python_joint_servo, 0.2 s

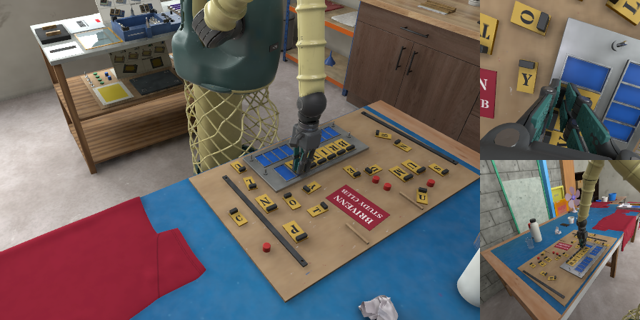R joints 139 2 -16 122 15 -16 80, 606 -377 54, 2 -8 -100, -96 29 -5, 11. Torso joints 604. Base. Camera 1056 -1213 845, -50 58 -64, 76 65 0
arm.servo_j([2.433, 0.036, -0.273, 2.126, 0.260, -0.285, 1.388])
arm.gripper.move(0.011)
torso.move(0.604)
base.move(0.000, 0.000, 0.000)

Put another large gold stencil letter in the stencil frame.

arm.servo_j([2.434, 0.048, -0.265, 2.132, 0.261, -0.279, 1.384])
arm.gripper.move(0.000)
